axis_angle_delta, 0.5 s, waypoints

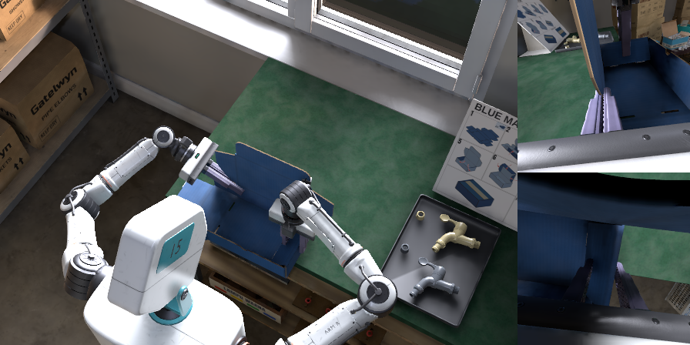R 444 -107 794, 0 1 -100, 2 -100 -1, 40. L 519 107 796, 2 -94 -34, -100 -2 0, 2. Base. Camera -314 -509 2549, 44 29 -85, 50 -86 -3

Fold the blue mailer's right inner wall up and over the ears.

right position: 0.0 -0.4 -0.4; rotation: -0.87 0.49 -0.02 0.7; gripper: 3.4
left position: 0.0 0.0 -0.3; rotation: 1.00 0.06 -0.06 0.2; gripper: 0.0
base: 0.0 0.0 0.0
